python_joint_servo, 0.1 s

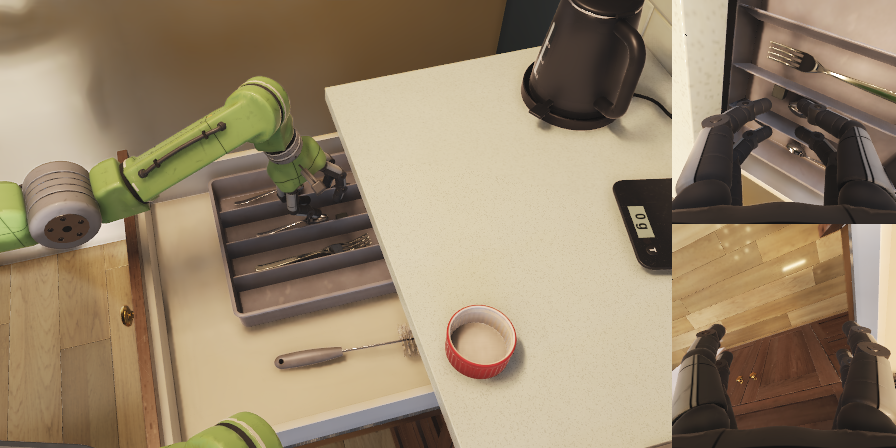R joints -10 30 63 16 127 139 47, 625 -97 902, 0 0 -100, 0 100 0, 126, tips 18 -74 147, 18 74 147, -18 74 147, -18 -74 147. L joints 25 27 43 41 36 -110 46, 655 464 853, 32 14 -94, -76 -55 -34, 27, tips 18 21 147, 18 -22 146, -18 -22 146, -18 22 146. Torso joints 607. Camera 740 -302 1786, -5 60 -80, 100 5 -2
right.servo_j([-0.182, 0.525, 1.096, 0.275, 2.209, 2.430, 0.822])
right.gripper.move(0.126)
right.move_thumb(0.018, -0.074, 0.147)
right.move_index(0.018, 0.074, 0.147)
right.move_middle(-0.018, 0.074, 0.147)
right.move_ring(-0.018, -0.074, 0.147)
left.servo_j([0.436, 0.463, 0.749, 0.718, 0.620, -1.913, 0.794])
left.gripper.move(0.027)
left.move_thumb(0.018, 0.021, 0.147)
left.move_index(0.018, -0.022, 0.146)
left.move_middle(-0.018, -0.022, 0.146)
left.move_ring(-0.018, 0.022, 0.146)
torso.move(0.607)

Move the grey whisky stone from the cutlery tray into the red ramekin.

left.servo_j([0.427, 0.479, 0.733, 0.718, 0.589, -1.942, 0.656])
left.move_thumb(0.018, 0.022, 0.147)
left.move_index(0.018, -0.022, 0.147)
left.move_middle(-0.018, -0.022, 0.147)
left.move_ring(-0.018, 0.022, 0.147)
